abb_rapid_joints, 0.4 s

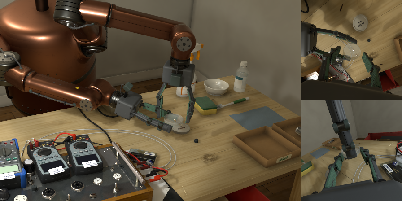R joints 106 -17 -74 48 -94 7 -2, 413 618 888, 6 98 -21, 100 -7 0, 63. L joints 136 31 101 111 58 78 71, 415 633 921, 0 0 -100, 0 100 0, 84. Torso joints 184. Camera 1720 836 1659, -86 -19 -47, -25 97 7
T_ROB_R: MoveAbsJ [106.4,-17.4,-74.4,47.6,-94.3,7.3,-1.9], vmax, fine, tool0;
T_ROB_R: g_MoveTo 62.7;
T_ROB_L: MoveAbsJ [135.6,31.2,101.3,110.8,58.4,78.4,70.7], vmax, fine, tool0;
T_ROB_L: g_MoveTo 84.4;
Set_torso [183.9];

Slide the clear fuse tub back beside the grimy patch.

T_ROB_R: g_MoveTo 53.6;
T_ROB_L: MoveAbsJ [135.3,31.3,101.6,111.1,58.7,78.1,70.5], vmax, fine, tool0;
